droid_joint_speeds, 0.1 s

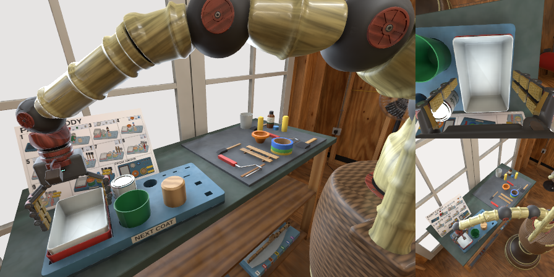R joints -69 58 13 45 0 62 53, 326 758 911, 0 0 -100, -27 96 0, 132. Torso joints 265. Base. Camera -153 516 1278, 89 -24 -38, -27 -96 -4

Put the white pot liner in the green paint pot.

[0.07, -0.30, 0.06, 0.22, 0.00, -0.01, -0.11, 0.26, 0.000, 0.000, 0.000, 0.00]
